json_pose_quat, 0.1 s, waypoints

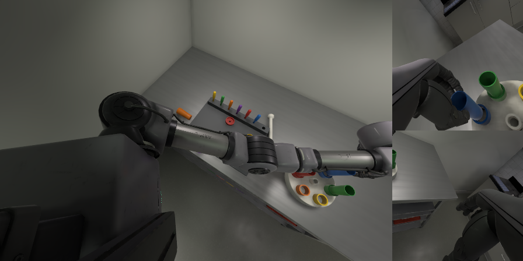R 486 -386 1139, 0 0 -100, 100 0 0, 96, tips 15 -12 123, 26 105 124, 5 106 125, -16 106 122, -40 102 103. L 748 41 1009, 0 0 -100, -86 51 0, 30, tips 15 -24 124, 23 -70 125, 5 -69 125, -12 -43 56, -28 -40 51. Base. Head 81 66. Camera 169 59 1530, 6 40 -91, 99 -15 0
{"right": {"position": [0.486, -0.386, 1.139], "rotation": [0.000, 0.707, 0.707, 0.000], "gripper": 0.096, "thumb": [0.015, -0.012, 0.123], "index": [0.026, 0.105, 0.124], "middle": [0.005, 0.106, 0.125], "ring": [-0.016, 0.106, 0.122], "little": [-0.040, 0.102, 0.103]}, "left": {"position": [0.748, 0.041, 1.009], "rotation": [0.001, 0.494, -0.869, 0.002], "gripper": 0.030, "thumb": [0.015, -0.024, 0.124], "index": [0.023, -0.070, 0.125], "middle": [0.005, -0.069, 0.125], "ring": [-0.012, -0.043, 0.056], "little": [-0.028, -0.040, 0.051]}, "base": [0.000, 0.000, 0.000], "head": [1.422, 1.153]}

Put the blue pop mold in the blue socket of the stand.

{"left": {"position": [0.746, 0.042, 1.004], "gripper": 0.015, "thumb": [0.017, -0.038, 0.121], "index": [0.022, -0.064, 0.124], "middle": [0.005, -0.062, 0.123], "ring": [-0.012, -0.042, 0.056], "little": [-0.027, -0.040, 0.051]}, "base": [0.000, -0.001, 0.001]}
